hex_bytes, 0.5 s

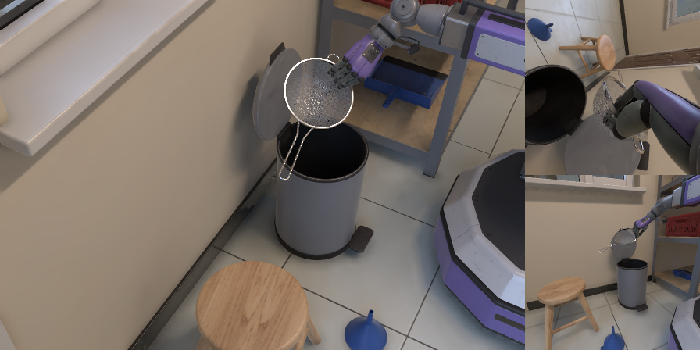R 206 1051 1311, -54 79 29, -38 7 -92, 0, tips 19 44 121, 19 57 121, 4 48 123, -12 47 117, -28 59 107. Camera 1606, 1 73 69, 100 -1 0

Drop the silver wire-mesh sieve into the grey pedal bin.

7E237E85995F644472FFF8008008008008008008008008007FC7EE7EA800800800
